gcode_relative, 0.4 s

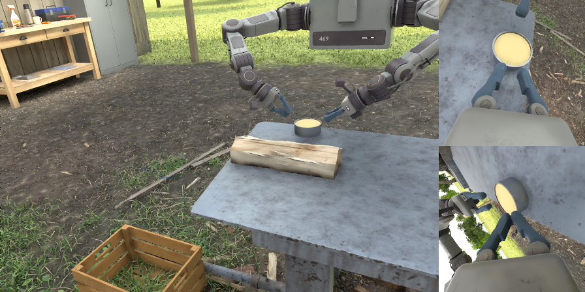R 400 -134 707, 0 79 -61, 0 -61 -79, 0. L 400 13 703, 0 -82 -58, -100 0 0, 20. Base. Camera 1529 258 1137, -78 -47 -42, -48 87 -10

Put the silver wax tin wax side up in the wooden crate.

T1 G91 G1 X-0.3 Y1.6 Z-13.0 A0.0 B0.0 C0.0 S0.3
T2 G91 G1 X0.5 Y-2.2 Z-12.4
